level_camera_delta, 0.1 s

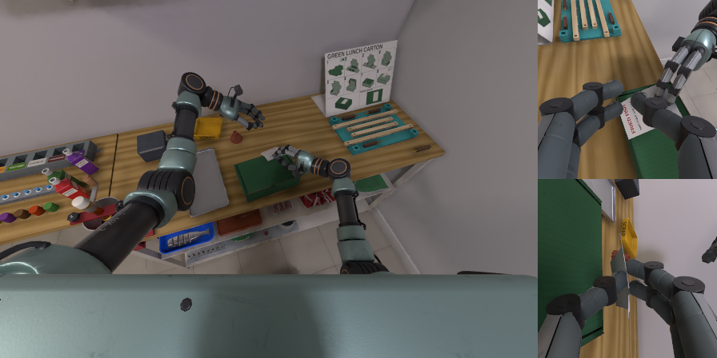R 36 576 458, -82 28 51, -12 -94 32, 0, tips 0 -7 145, 12 6 147, -12 7 147. L -35 475 530, 83 56 4, 5 0 -100, 7, tips 0 12 145, 12 -12 146, -12 -11 146. Base. Head 0 58. Camera 729, 0 85 52, 100 0 0

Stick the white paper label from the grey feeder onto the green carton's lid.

R495515484496500499500t500503499i500497499m500497499 L501540483500500500501t500500500i500500500m500500500 B500500500 E500499
